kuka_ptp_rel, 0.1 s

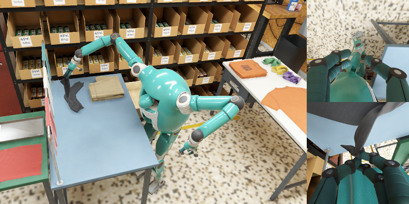R joints 46 117 -66 87 112 -34 -67, 402 -710 991, 47 -24 -85, 57 81 9, 0, tips 0 -1 144, 12 11 145, -12 -2 146. L joints 73 138 -88 138 -63 64 -17, 162 415 961, -11 -23 -97, 91 -41 0, 27, tips 0 23 146, 12 -21 147, -12 -21 147. Torso joints 475. Base. Camera 1125 980 2279, -55 -52 -65, -74 66 10

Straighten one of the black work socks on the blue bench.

R: PTP_REL {A1 -0.51, A2 -0.17, A3 0.00, A4 0.37, A5 -1.31, A6 0.53, A7 2.07}
